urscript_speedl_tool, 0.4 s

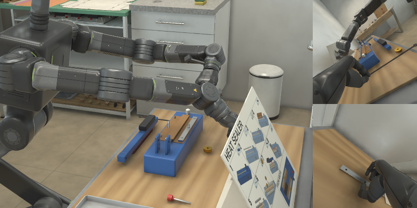R 283 733 1363, 18 98 -7, 93 -19 -32, 13, tips 18 27 106, 17 67 107, 7 43 74, -10 41 66, -21 39 59. L 153 684 1623, -13 93 -36, 30 38 88, 0, tips 13 -42 124, 24 -48 125, 6 -53 125, -10 -42 60, -22 -41 54. Base. Camera 753, 0 39 92, 100 1 0

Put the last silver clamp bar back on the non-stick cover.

speedl(in_tool([0.000, -0.003, 0.019, 0.00, 0.00, 0.00]), a=5) # right
rq_move(239) # right
set_thumb([0.000, 0.013, 0.000]) # right
set_index([0.003, -0.012, 0.000]) # right
set_middle([0.000, 0.000, 0.000]) # right
set_ring([0.000, 0.000, 0.000]) # right
set_little([0.000, 0.000, 0.000]) # right
speedl(in_tool([0.000, 0.000, 0.000, 0.00, 0.00, 0.00]), a=5) # left
rq_move(255) # left
set_thumb([0.000, 0.000, 0.000]) # left
set_index([0.000, 0.000, 0.000]) # left
set_middle([0.000, 0.000, 0.000]) # left
set_ring([0.000, 0.000, 0.000]) # left
set_little([0.000, 0.000, 0.000]) # left
set_base([0.000, 0.000, 0.000])
